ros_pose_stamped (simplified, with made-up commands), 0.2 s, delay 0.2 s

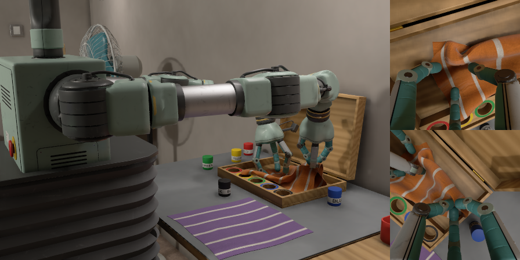R 707 -106 87, 22 26 -94, 25 -95 -20, 3, tips 0 -10 145, 9 3 145, -8 2 144. L 695 41 27, 9 -24 -97, 22 -94 25, 56, tips 0 35 146, 30 -18 147, -32 -19 147. Base. Camera -166 -958 451, 48 85 -22, 87 -50 -1
right_pose: {position: {x: 0.7070, y: -0.1059, z: 0.0873}, orientation: {x: -0.978, y: -0.115, z: -0.127, w: 0.116}}
right_gripper: {position: 0.0027}
right_thumb: {thumb_x: 0.0000, thumb_y: -0.0104, thumb_z: 0.1450}
right_index: {index_x: 0.0087, index_y: 0.0030, index_z: 0.1445}
right_middle: {middle_x: -0.0082, middle_y: 0.0022, middle_z: 0.1444}
left_pose: {position: {x: 0.6954, y: 0.0409, z: 0.0273}, orientation: {x: 0.985, y: 0.116, z: 0.033, w: 0.124}}
left_gripper: {position: 0.0556}
left_thumb: {thumb_x: 0.0000, thumb_y: 0.0348, thumb_z: 0.1465}
left_index: {index_x: 0.0304, index_y: -0.0180, index_z: 0.1469}
left_middle: {middle_x: -0.0323, middle_y: -0.0187, middle_z: 0.1468}
base: {forward: 0.0000, left: 0.0000, turn_left: 0.000}

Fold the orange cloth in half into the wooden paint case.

right_pose: {position: {x: 0.7070, y: -0.1058, z: 0.0871}, orientation: {x: -0.978, y: -0.115, z: -0.127, w: 0.116}}
right_gripper: {position: 0.0000}
right_thumb: {thumb_x: 0.0000, thumb_y: -0.0030, thumb_z: 0.1410}
right_index: {index_x: -0.0038, index_y: -0.0021, index_z: 0.1378}
right_middle: {middle_x: 0.0032, middle_y: -0.0017, middle_z: 0.1380}
left_pose: {position: {x: 0.6967, y: 0.0419, z: 0.0174}, orientation: {x: 0.980, y: 0.128, z: 0.025, w: 0.148}}
left_gripper: {position: 0.0611}
left_thumb: {thumb_x: 0.0000, thumb_y: 0.0350, thumb_z: 0.1465}
left_index: {index_x: 0.0305, index_y: -0.0182, index_z: 0.1470}
left_middle: {middle_x: -0.0374, middle_y: -0.0247, middle_z: 0.1487}
base: {forward: -0.0001, left: 0.0002, turn_left: 0.000}
